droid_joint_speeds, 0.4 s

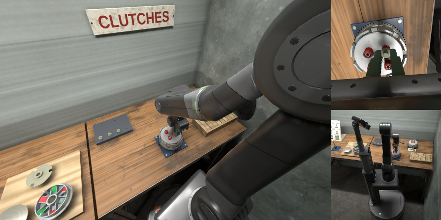R joints -84 13 113 0 53 98, 155 303 965, 0 1 -100, -24 -97 -1, 16. Torso joints 432. Base. Head 50 45. Camera -118 64 1476, 46 54 -71, 77 -64 0

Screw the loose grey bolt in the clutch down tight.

[-0.01, 0.00, 0.00, -0.01, 0.00, -1.95, 0.86, 0.000, 0.000, 0.000, 0.000, 0.00, 0.00]
